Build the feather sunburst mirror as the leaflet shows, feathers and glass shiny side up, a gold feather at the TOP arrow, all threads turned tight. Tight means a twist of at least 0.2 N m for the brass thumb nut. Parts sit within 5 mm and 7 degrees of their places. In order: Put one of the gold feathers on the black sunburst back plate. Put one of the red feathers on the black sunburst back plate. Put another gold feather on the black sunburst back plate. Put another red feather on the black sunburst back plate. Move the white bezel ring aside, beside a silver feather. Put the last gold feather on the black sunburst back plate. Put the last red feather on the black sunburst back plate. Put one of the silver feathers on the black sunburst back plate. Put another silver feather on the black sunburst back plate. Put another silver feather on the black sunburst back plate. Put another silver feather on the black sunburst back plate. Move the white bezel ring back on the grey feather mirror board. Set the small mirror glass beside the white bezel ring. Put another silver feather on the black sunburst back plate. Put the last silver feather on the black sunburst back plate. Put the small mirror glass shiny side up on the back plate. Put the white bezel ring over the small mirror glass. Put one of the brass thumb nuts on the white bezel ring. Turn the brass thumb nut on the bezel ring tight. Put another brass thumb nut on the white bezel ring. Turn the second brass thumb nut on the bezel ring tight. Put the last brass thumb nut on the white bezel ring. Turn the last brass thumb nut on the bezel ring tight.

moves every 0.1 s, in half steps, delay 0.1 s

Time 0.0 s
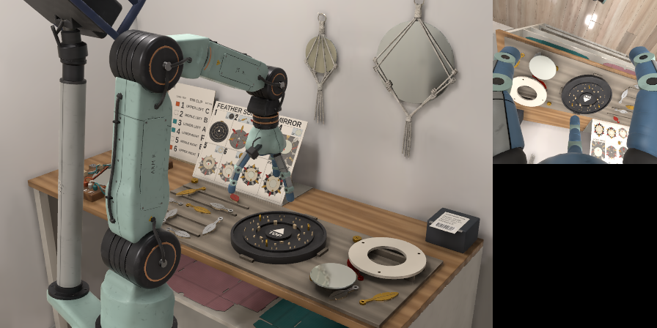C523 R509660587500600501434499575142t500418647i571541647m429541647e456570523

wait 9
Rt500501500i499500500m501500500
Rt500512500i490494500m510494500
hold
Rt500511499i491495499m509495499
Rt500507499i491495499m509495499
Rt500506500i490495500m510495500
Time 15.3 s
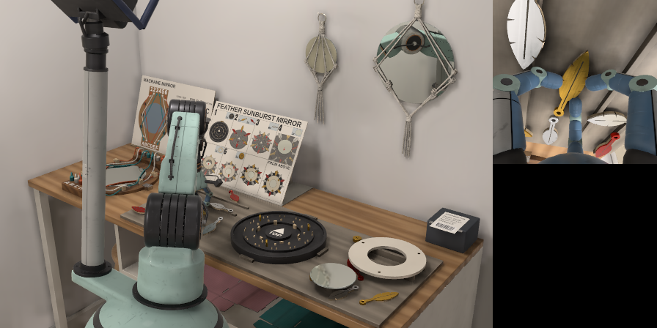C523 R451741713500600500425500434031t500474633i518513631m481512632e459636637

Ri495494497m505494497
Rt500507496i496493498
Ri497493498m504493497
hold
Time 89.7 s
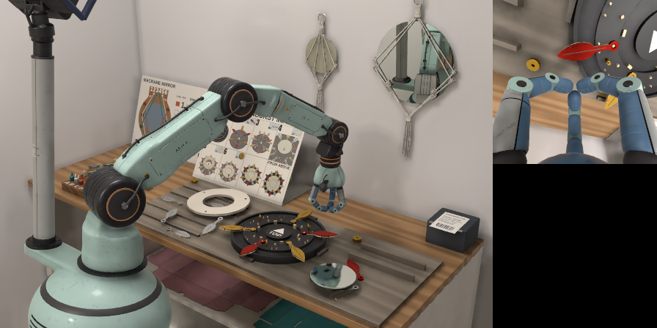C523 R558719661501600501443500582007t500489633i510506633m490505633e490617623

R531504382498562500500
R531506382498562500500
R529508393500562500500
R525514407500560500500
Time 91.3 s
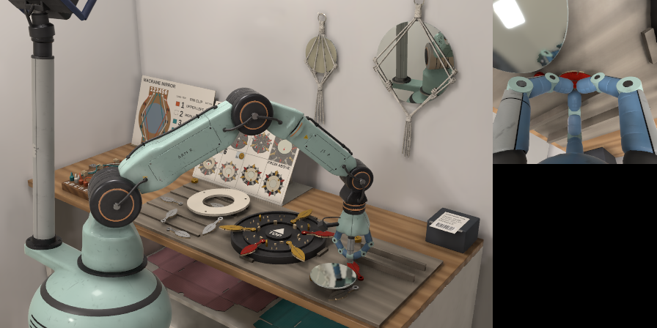C523 R568734626500600500533500595007t500489633i510506633m490505633e499621608

R495500519500556500500
R495500519500552500500
R494500517500546500500
R495500511500536500500
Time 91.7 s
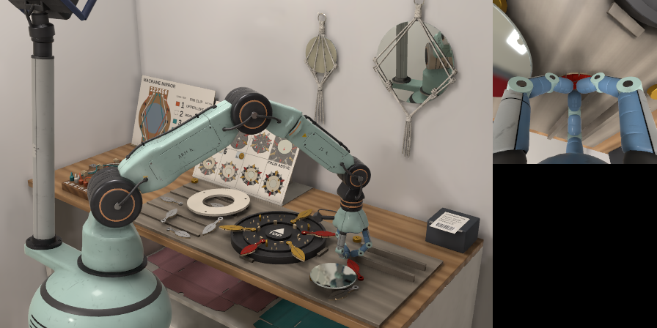C523 R567734630500600500566501575007t500489633i510506633m490505633e498621610

R497500508500524500500
R499500504502512500500
hold
R500500500500500500500
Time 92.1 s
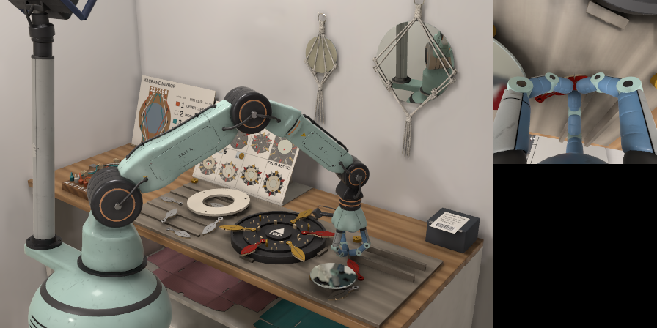C523 R566734631500600500575500567007t500489633i510506633m490505633e498621610

hold
hold
R500508500
R500518500
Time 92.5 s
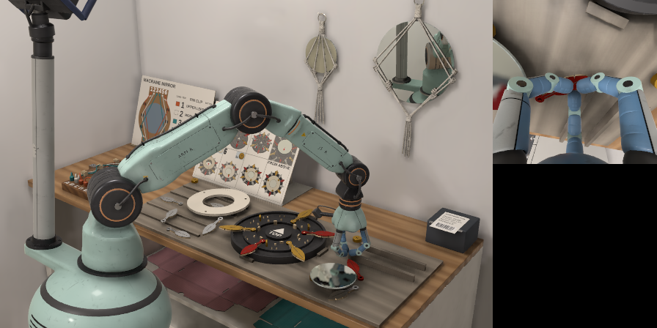C523 R566735631500600500575500567007t500489633i510506633m490505633e498622611

R500524500
R500526500500500498500
R500524500
R500518500
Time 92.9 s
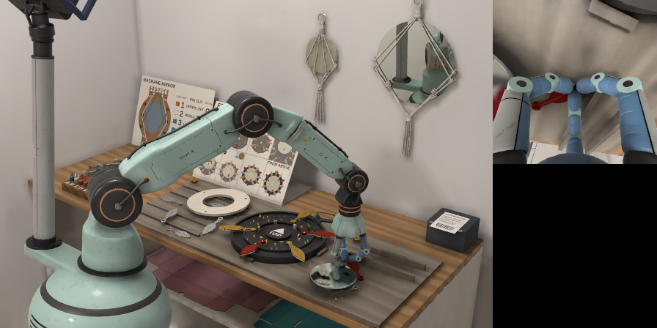C523 R566740631500600500575500567007t500489633i510506633m490505633e500625611

hold
R500504500m500501500
hold
Ri501501501m500501501
R498502500
R491502505
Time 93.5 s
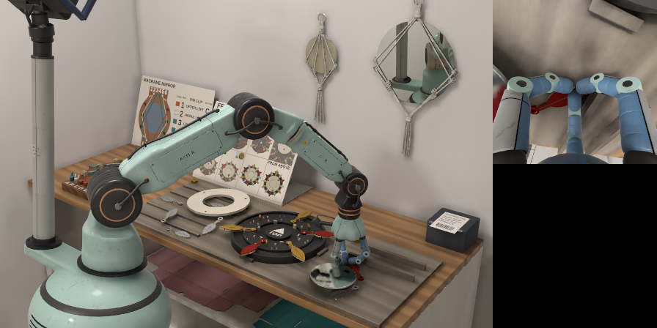C523 R566741631501600500575500567006t500489633i509505632m490505632e500625611

R480502513i502501501m499501501
R474502518
R473502520
R471502520m499501502
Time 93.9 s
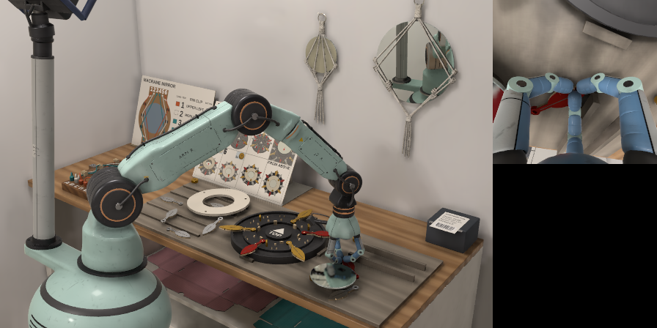C523 R562741635501600500575500567007t500489633i510506632m490506632e498622613

R471502520
R472502518i500499500
R476502516
R485502510
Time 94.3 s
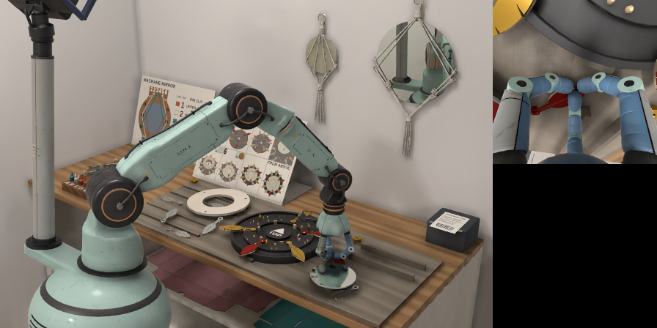C523 R556741639501600500575499567007t500489633i511506633m490506632e495619616

Ri499500500
hold
hold
R500484500t500488500i510506500m488508501
R500466500t500480501i516510500m479513501
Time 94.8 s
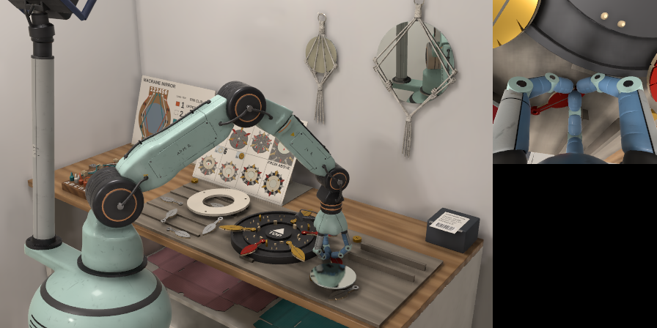C523 R555740639501600500575500567007t500489633i510506633m490506633e494618616

R500456498i515509500m483510500
R500454498t500490500m491504499
R500454500m499500499
R500452502
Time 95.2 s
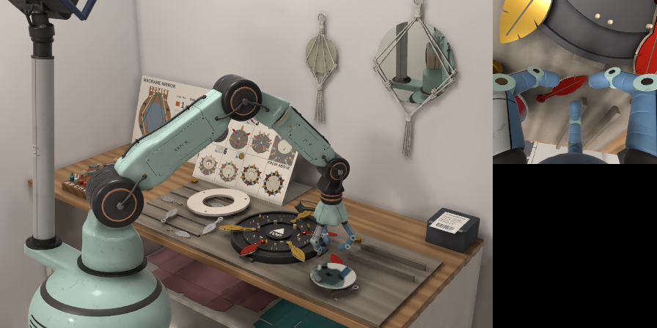C523 R555731639501600500575499567045t500469634i525515633m472516633e491612614

R500454500t500500499
R500454498
R502456498500502500500
R503462495500508500500
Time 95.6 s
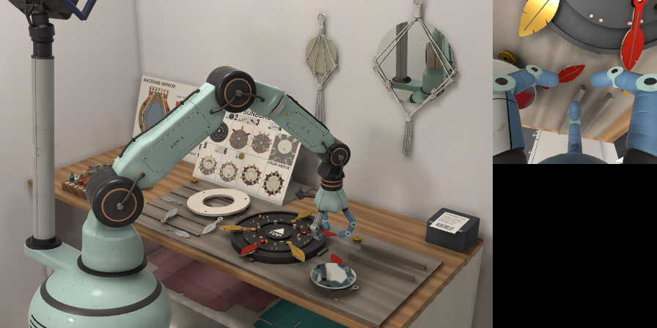C523 R555720639501600500575499566045t500469633i526515633m473516633e488607613

R509472493500522502500
R510484488500538502500
R514494486500552500500
R518500483500560500500
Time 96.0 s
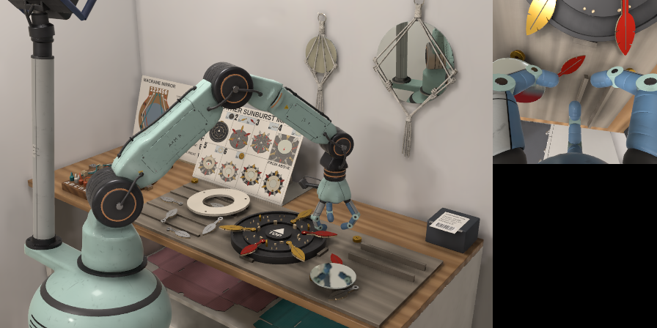C523 R557715637500600500587500549045t500469633i526515633m473516633e488606611

R517514481500560502500
R516530482500554500500
R509560491500530500500
R501584496500510500500
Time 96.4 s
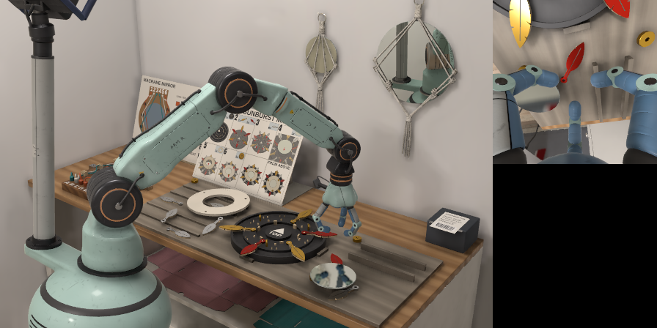C523 R561720633499600500600500509045t500469633i526515633m473516633e492611610

R500578500
R500554500
R500526500
hold
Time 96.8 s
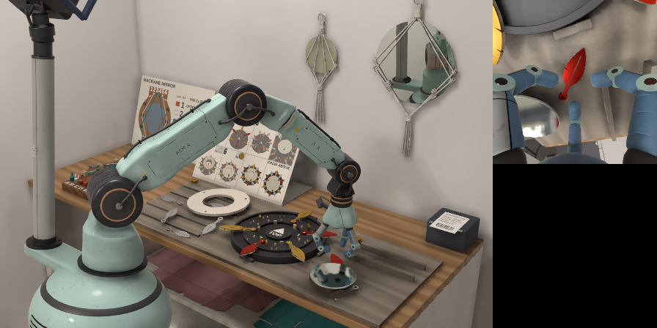C523 R561734633499600500600501507045t500469633i526515633m473516633e496618612

hold
R500508500
R500518502
R502524502
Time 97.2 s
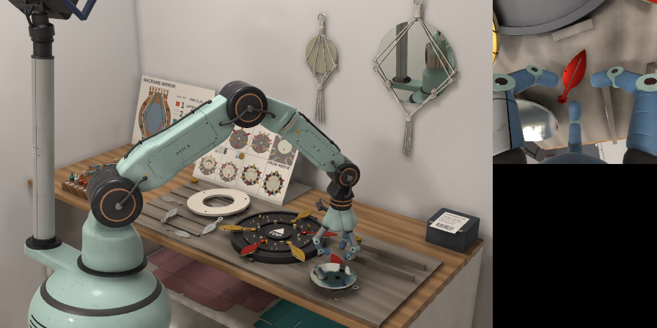C523 R560736633499600500600501508045t500469633i526515633m473516633e496619612

R502526500500500498500
R500522500
R498516500
R500508500
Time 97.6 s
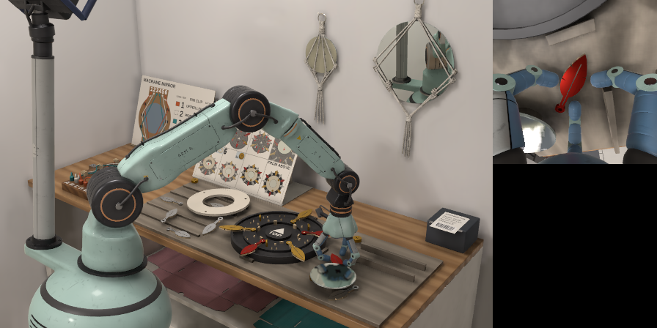C523 R561741633500600500600500507045t500469633i526515633m473516633e498622613

hold
R500500500
hold
Rt500503500i496497500m504497500
hold
Rt500503500i496497500m504497500
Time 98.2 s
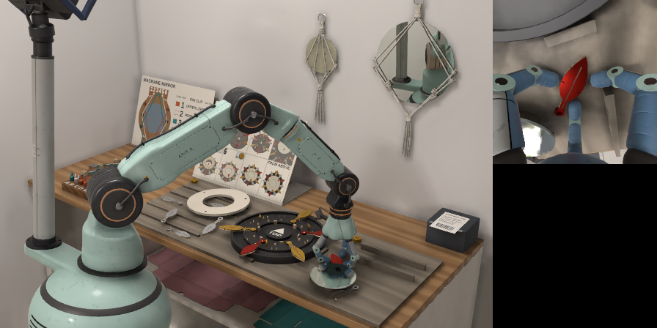C523 R561741633500600500600500508042t500470632i525514633m475514633e498622613

Rt500506500i495497500m505498500
Ri495498500m505498500
Ri495498500m505498500
Rt500499500i498499499m502499499
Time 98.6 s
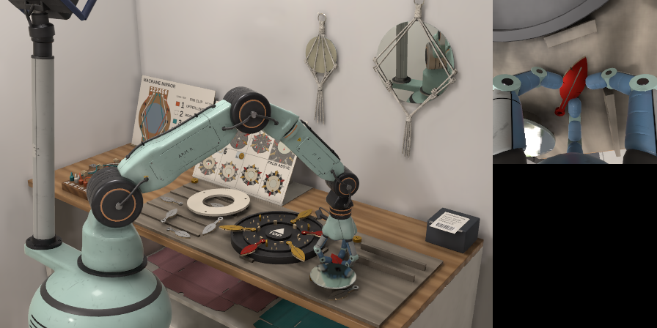C523 R561741633500600500600500508032t500475633i520512634m479513634e498622613

Rt500502498i495496496m504496496
Rt500505496i493494494m507495494
Ri493494495m507495495
Rm506495496
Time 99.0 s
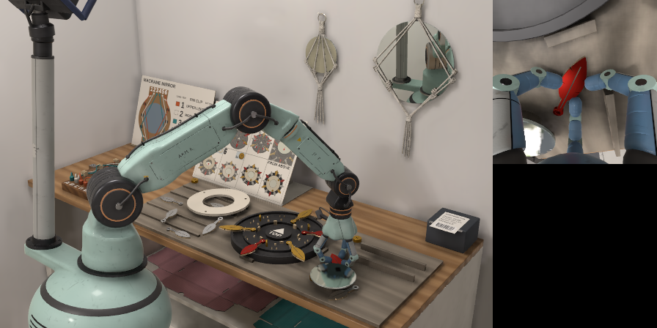C523 R561741633500600500600500508031t500474632i518512632m482512631e498622613

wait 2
Ri495494496m505494497
R500500500
R500498500
R500494500
R500474500
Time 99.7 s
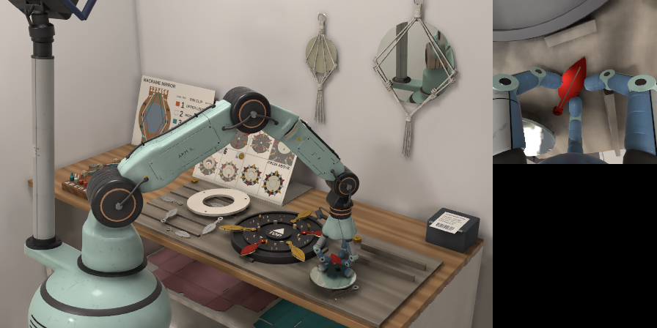C523 R561741633500600500600500508031t500473632i518511632m482512632e497621613

R498448502
R492422511i495494497m504494497
R479408525
R455430555500496502500
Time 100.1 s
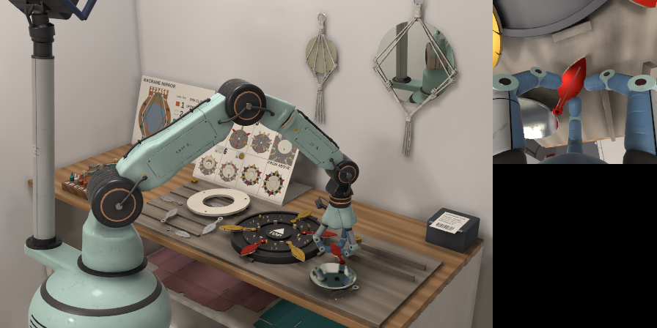C523 R559728635501600500600499508031t500473632i518511632m481511632e491611612

R435464582500492502500
R423488598500490502500
R422498600500492502500i497493496m504495497
R420500601500492500500
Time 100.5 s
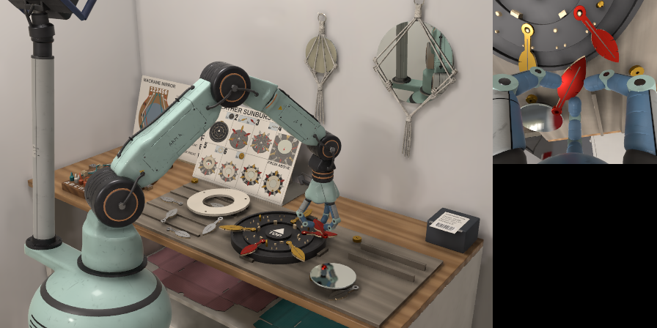C523 R545720653500600500599500513031t500473633i518511632m481511632e482606621

R421500598502492500500
R422500600502492502500
R422500600502492502500t500508496i497494497m502495498
R422500600502492502500
